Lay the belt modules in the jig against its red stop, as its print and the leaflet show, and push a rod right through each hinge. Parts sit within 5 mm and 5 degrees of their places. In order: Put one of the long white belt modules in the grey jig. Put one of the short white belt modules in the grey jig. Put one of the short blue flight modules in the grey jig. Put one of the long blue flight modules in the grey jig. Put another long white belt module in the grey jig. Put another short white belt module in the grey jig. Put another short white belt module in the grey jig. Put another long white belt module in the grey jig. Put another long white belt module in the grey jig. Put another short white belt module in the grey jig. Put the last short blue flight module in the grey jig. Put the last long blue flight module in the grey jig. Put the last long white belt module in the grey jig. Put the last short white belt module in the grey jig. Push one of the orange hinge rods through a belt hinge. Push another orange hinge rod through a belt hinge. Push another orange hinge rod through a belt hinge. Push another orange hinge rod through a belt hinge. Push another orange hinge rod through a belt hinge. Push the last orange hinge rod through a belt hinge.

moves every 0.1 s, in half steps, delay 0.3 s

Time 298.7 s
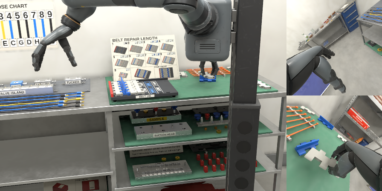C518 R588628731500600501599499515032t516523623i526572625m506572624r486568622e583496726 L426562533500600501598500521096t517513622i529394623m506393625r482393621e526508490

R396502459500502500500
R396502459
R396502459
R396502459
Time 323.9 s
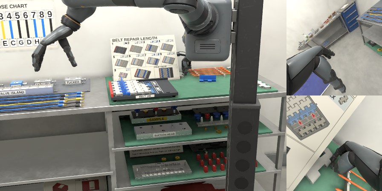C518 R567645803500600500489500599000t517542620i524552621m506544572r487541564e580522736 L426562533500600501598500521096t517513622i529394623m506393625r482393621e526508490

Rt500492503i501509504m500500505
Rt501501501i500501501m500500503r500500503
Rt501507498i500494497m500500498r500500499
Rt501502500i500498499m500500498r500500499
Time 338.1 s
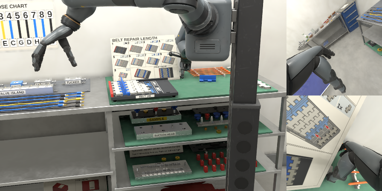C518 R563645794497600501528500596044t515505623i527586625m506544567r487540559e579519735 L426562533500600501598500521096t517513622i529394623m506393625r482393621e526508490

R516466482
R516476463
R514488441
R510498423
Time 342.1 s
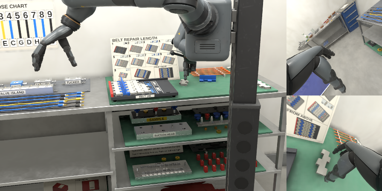C518 R564634749496600502538500593052t517500625i528593626m506544574r487540566e583503730 L426562533500600501598500521096t517513622i529394623m506393625r482393621e526508490

R500498500
hold
hold
R500500500i500501500m500500501
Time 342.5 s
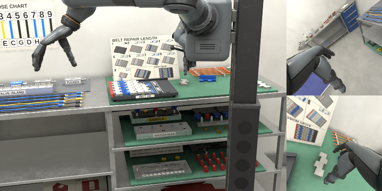C518 R564627749496600502538500593059t517495624i528597625m506544575r487540567e584496726 L426562533500600501598500521096t517513622i529394623m506393625r482393621e526508490

Rt500498500i500503500m500501512r500499505
Rt500495499i500505500m500514533r500502526
Rt500494498i500505499m500542545r498529550
Rt500495498i501505498m500555536r496557548
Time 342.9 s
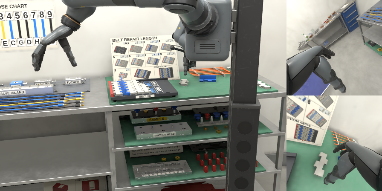C518 R564627749496600502538500593059t517495624i528598625m506544575r487540567e584496726 L426562533500600501598500521096t517513622i529394623m506393625r482393621e526508490

Rm500544516r495558527
Rm500522502r496540505
Rm500513499
Rr499508498
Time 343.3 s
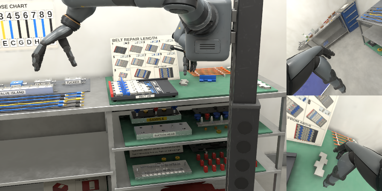C518 R564627749496600502538500593085t517489622i529602625m506579622r486565617e584496726 L426562533500600501598500521096t517513622i529394623m506393625r482393621e526508490

hold
hold
Rr500501500
hold
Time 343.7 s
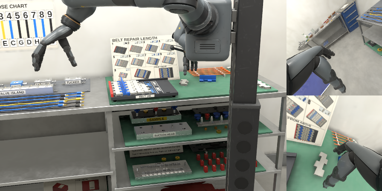C518 R564627749496600502538500593096t517488622i529602625m506606624r482605621e584496726 L426562533500600501598500521096t517513622i529394623m506393625r482393621e526508490

hold
R500500500500508500500t500511502i500498500m500495500r500495500
R498500502500514500500t500517502i499492500m500489500r501490500
R498500504498520500500t500518502i499490500m500487501r501488500
R498500504498526500500t500514500m500487500r501489500
R497500506500532500500t500511500i499493499m500488500r501488500
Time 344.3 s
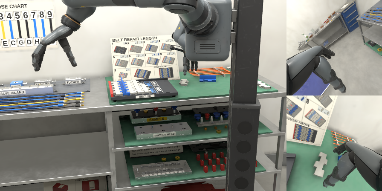C518 R564627749497600502540500592096t517489622i529601625m506606624r482606621e584497726 L426562533500600501598500521096t517513622i529394623m506393625r482393621e526508490

R497500506500536500500t500506500i499491500m500488500r501488500
R497500506498538500500t500504500i499490500m500494500r501489500
R497500506498538500500t500502500i500496500m500495500r500495500
R495500508500538500500i500496500m500496500r500497500
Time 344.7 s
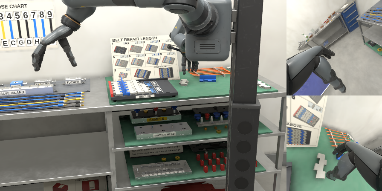C518 R563627750497600502559500580061t517511624i527588625m506588624r484588621e584498727 L426562533500600501598500521096t517513622i529394623m506393625r482393621e526508490

R495500506500538500500t500503500i500499500m500498500
R497500506498536500500t500501500i500498500m500498500
R497500506498536500500t500505500i500497500m500498500
R497500506498536500500t500499500i500499500m500499500
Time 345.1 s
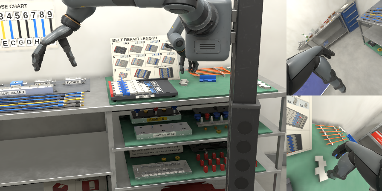C518 R562627751498600502580500560051t517513624i527581625m506581625r484581621e583501729 L426562533500600501598500521096t517513622i529394623m506393625r482393621e526508490

R497500508498538500500
R497500508498538500500
R497500506500536500500
R497500506500536500500
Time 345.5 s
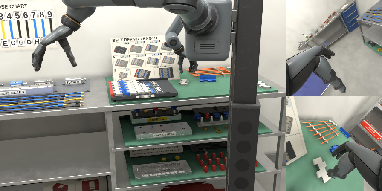C518 R562627753499600501594500535047t517516624i526579625m506579625r484580621e582504730 L426562533500600501598500521096t517513622i529394623m506393625r482393621e526508490

R497500506498538500500
R499500508498536500500
R497502506498536502500
R499506506498532502500
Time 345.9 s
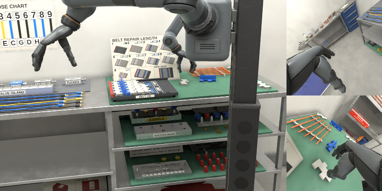C518 R561627754500600501600500507049t517514624i526579625m506579625r484580621e581507732 L426562533500600501598500521096t517513622i529394623m506393625r482393621e526508490

R499512506500526500500
R500524502500518500500
R500532500500510500500
R500522502500504500500
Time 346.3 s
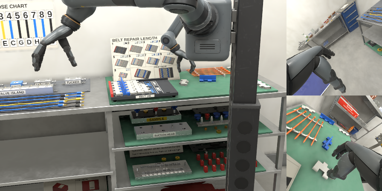C518 R561628755500600500598500482049t517514624i526579625m506579625r484580621e580510733 L426562533500600501598500521096t517513622i529394623m506393625r482393621e526508490

hold
R500500500
hold
R500502500
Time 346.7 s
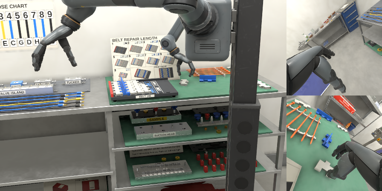C518 R561633756500600500597500475049t517514624i526579625m506579625r484580621e579515735 L426562533500600501598500521096t517513622i529394623m506393625r482393621e526508490

R502516502
R502530504
R502540502500498500500
R502544502t500503500i500496500m500497500r500497500
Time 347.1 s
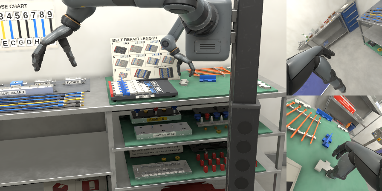C518 R561633756500600500597500475049t517514624i526579625m506579625r484580621e579515735 L426562533500600501598500521096t517513622i529394623m506393625r482393621e526508490

R502538500t500508500i499491500m500491500r501492500
R500526500t500512500i499489500m500488500r501488500e485518505
R500512500t500503500i500497500m500499500r501493500
Rt501508498i500495498m500499499r500494500
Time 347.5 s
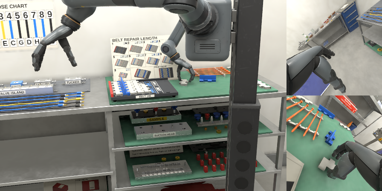C518 R561641756500600500597500476048t517514624i526579625m506579625r484580621e577521736 L426562533500600501598500521096t517513622i529394623m506393625r482393621e526508490

Rt501515496i499490497m500497498
Rt502519495i499488497m500495498
Rt501516497
R496502500t502517496i499487497m500494498r500499500
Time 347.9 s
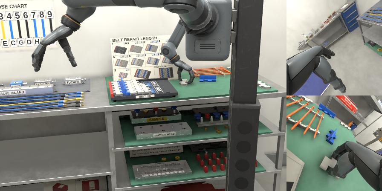C518 R561644756500600500597500476034t517522623i526572625m506573624r485569621e575523737 L426563533500600501598500521096t517513622i529394623m506393625r482393621e525508490

R496498500 L500500500
R496482500
R498462500
R496438498
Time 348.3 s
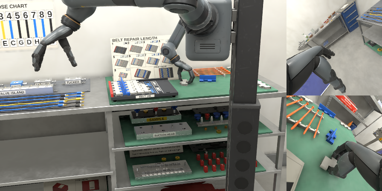C518 R561644756500600500597500476032t516523623i526572624m506572624r486567621e575523737 L426562533500600501598500521096t517513622i529394623m506393625r482393621e525508490

R487426493500496500500
R453442483500488500500
R418468472500482500500 L500500500
R399490466500480500500
